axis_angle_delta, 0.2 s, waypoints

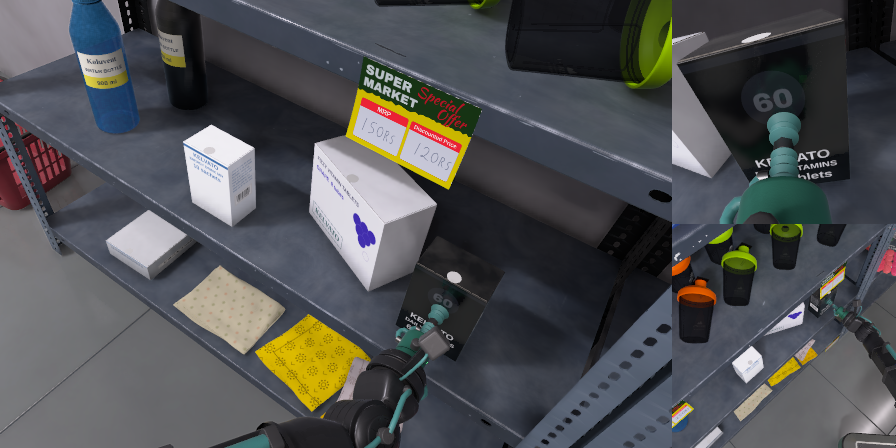R 734 367 86, 67 74 0, 74 -67 0, 0. Camera 501 29 612, 16 68 -72, 99 -13 10

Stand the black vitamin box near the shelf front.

position: -0.3 0.1 -0.7; rotation: 0.44 0.20 0.88 0.1
